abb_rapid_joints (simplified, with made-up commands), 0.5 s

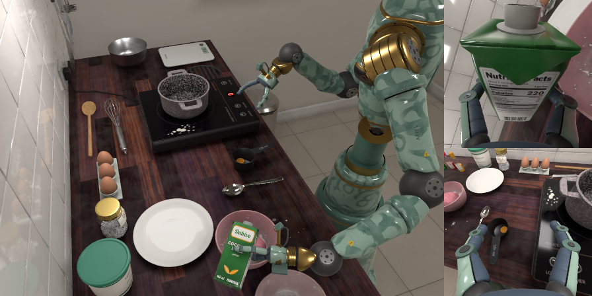R joints 19 -8 -38 111 21 -75 76, 355 153 183, 41 71 -57, 87 -50 0, 76, tips 0 -44 96, 0 44 97. L joints -41 30 49 79 -20 32 85, 189 573 114, 94 33 -8, 4 -34 -94, 48, tips 0 28 96, 0 -31 97. Torso joints 507. Camera 44 940 773, 33 -65 -68, -89 -45 0
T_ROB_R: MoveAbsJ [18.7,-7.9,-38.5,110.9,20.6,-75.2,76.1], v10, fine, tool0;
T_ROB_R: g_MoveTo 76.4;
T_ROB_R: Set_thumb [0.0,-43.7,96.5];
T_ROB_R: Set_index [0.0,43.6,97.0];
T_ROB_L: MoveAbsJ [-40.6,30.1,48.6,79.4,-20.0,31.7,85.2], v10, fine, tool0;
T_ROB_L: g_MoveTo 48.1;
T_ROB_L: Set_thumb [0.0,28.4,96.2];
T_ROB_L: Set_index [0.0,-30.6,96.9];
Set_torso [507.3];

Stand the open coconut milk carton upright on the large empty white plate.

T_ROB_R: g_MoveTo 76.1;
T_ROB_R: Set_thumb [0.0,-43.9,96.4];
T_ROB_R: Set_index [0.0,43.7,97.0];
T_ROB_L: MoveAbsJ [-46.7,32.4,47.6,84.6,-15.2,27.3,95.8], v50, fine, tool0;
T_ROB_L: g_MoveTo 33.2;
T_ROB_L: Set_thumb [0.0,5.4,90.2];
T_ROB_L: Set_index [0.0,4.4,85.9];
